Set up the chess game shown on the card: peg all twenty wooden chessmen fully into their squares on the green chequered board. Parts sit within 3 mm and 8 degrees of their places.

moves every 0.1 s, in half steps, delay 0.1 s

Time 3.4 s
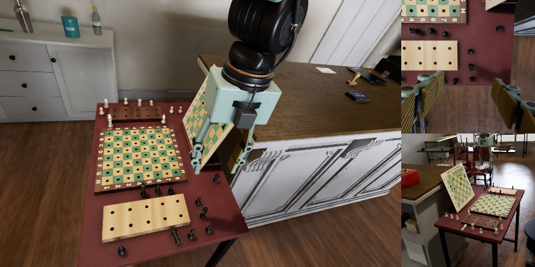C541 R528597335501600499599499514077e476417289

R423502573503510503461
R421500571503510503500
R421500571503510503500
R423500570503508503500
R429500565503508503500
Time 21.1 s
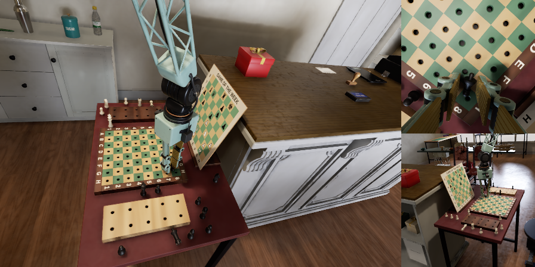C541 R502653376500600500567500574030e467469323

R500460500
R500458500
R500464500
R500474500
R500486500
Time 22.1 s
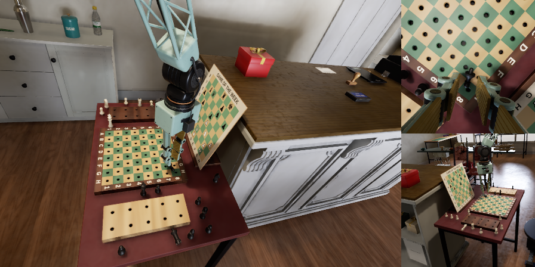C541 R501642375500600500567500574030e463463317

R506484495517504520500
R505490493523506525500
R509494492527506529500
R508496494529506531500
R508498494530506530500
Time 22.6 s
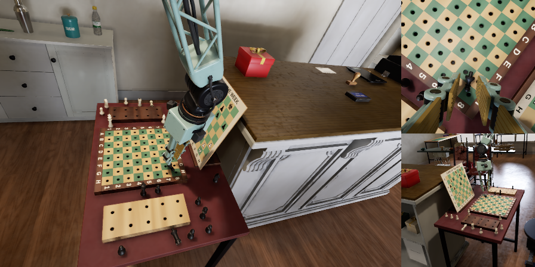C541 R503640374479596520570501571031e475462307

R508500494530506530492
R508500494531508531500
R508506494531508531500
R506510492532506528500
R508514494530506527500
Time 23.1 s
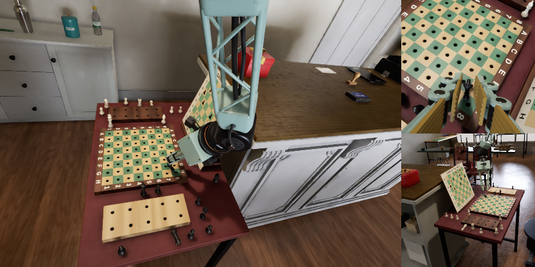C541 R504640372461581543574501567022e490468300

R507516496525506521500
R505516496518504516500
R500512497511502509500
R502506499
hold
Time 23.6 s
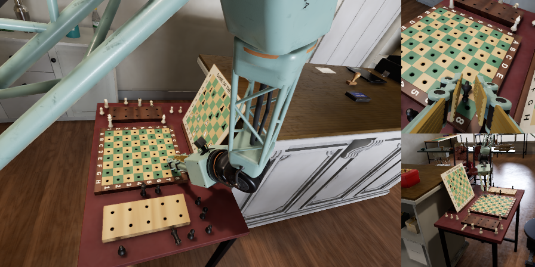C541 R506644371452567557576500565022e506479297

hold
R500518500
R498534501
R500538503
R497530500
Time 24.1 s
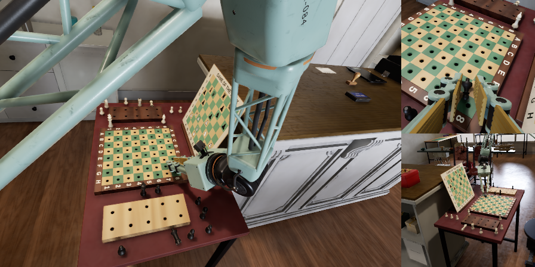C541 R505649372452567557576501565022e509483299

R500522500
R500520500
R500512500
hold
hold
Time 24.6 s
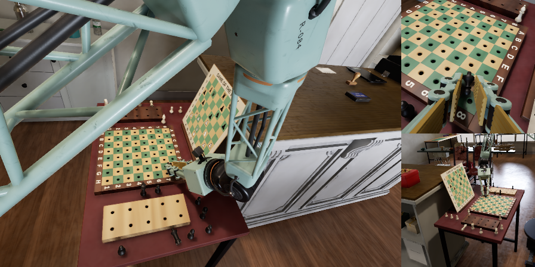C541 R505653372452567557576500565023e511486301

R500500500500500500487
hold
hold
hold
hold
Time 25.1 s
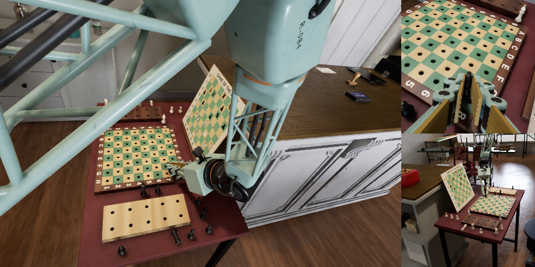C541 R505653372452567557576500565012e511486301

hold
R500498500499500498495
R498484501496502495500
R497470505489502491500
R492468509480502483500
